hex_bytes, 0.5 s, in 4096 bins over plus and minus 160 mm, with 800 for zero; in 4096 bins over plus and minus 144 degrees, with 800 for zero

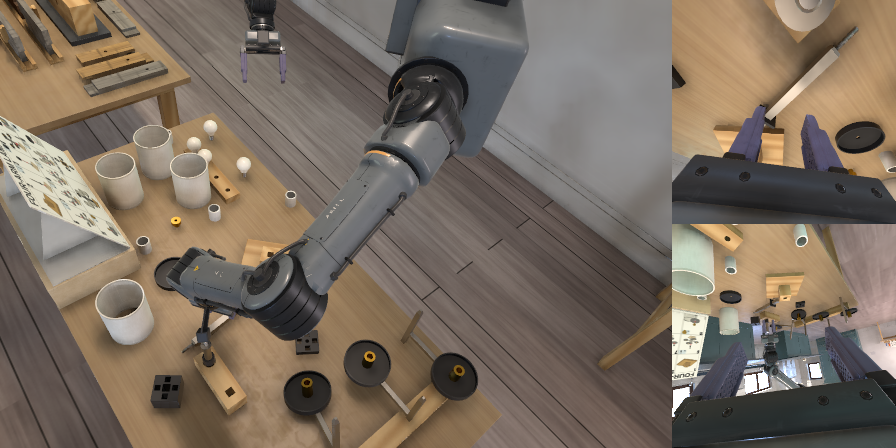R -103 797 1148, 11 62 -78, 99 0 14, 94. L -145 1041 554, 7 96 26, -97 0 25, 45. Base. Camera 1145, 10 77 63, 99 -12 0

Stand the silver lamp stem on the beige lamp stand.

8008008008008008000008B58F39E78727CA97E866800800800
